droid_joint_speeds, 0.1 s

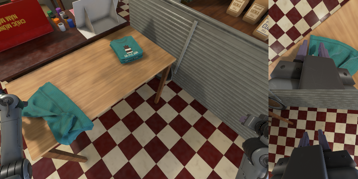R joints 5 11 18 124 21 -99 -10, 475 -461 952, 51 -26 -82, -45 -89 0, 30. L joints 16 30 24 76 47 -96 12, 410 705 835, 2 31 -95, 100 0 2, 35. Torso joints 387. Base. Head 8 58. Camera 228 10 1506, 53 7 -85, 14 -99 0

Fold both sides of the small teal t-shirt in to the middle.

[0.00, 0.00, 0.00, 0.00, 0.00, 0.00, 0.00, 0.68, 0.16, -0.06, 0.12, -0.28, -0.10, 0.11, -0.05, 0.63, 0.000, 0.000, 0.000, 0.00, 0.00, 0.00]
